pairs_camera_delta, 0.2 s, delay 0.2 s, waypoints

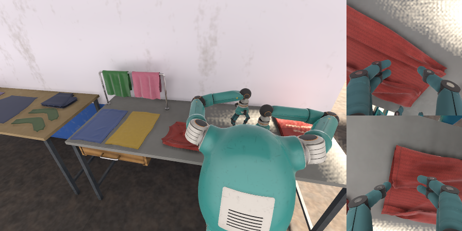R 531 168 1138, 6 83 56, -100 6 2, 55, tips 0 -37 145, 12 36 147, -12 35 146. L 465 60 1274, 4 84 55, 98 -14 13, 56, tips 0 37 145, 12 -36 147, -12 -36 147. Base. Camera 1683, -6 -83 -55

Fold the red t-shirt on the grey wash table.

R: position x=-3 y=+11 z=+1 rotation rx=+0.4 ry=+6.0 rz=+3.9 grip=-1 thumb thumb_x=+0 thumb_y=+0 thumb_z=+0 index index_x=+0 index_y=+0 index_z=+0 middle middle_x=+0 middle_y=+0 middle_z=+0 | L: position x=+47 y=+11 z=+1 rotation rx=+0.8 ry=+8.9 rz=+5.5 grip=+1 thumb thumb_x=+0 thumb_y=+0 thumb_z=+0 index index_x=+0 index_y=+0 index_z=+0 middle middle_x=+0 middle_y=+0 middle_z=+0 | base forward=+1 left=+0 turn_left=+0.0
